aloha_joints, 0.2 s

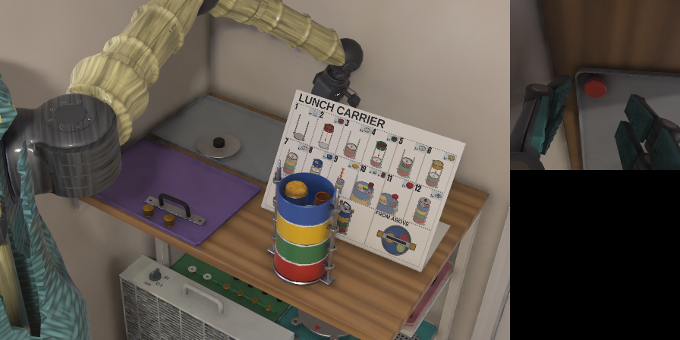R joints 100 26 -50 65 -100 63 63, 712 -834 953, 31 16 -94, -47 88 0, 56. Torso joints 815. Base. Camera -882 -269 1985, 79 -20 -59, -23 -97 2
[1.754, 0.459, -0.872, 1.128, -1.749, 1.105, 1.105, 0.50, 0.815, 0.000, 0.000, 0.000]

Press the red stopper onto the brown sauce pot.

[1.752, 0.460, -0.872, 1.126, -1.749, 1.105, 1.106, 0.50, 0.815, 0.000, 0.000, 0.000]
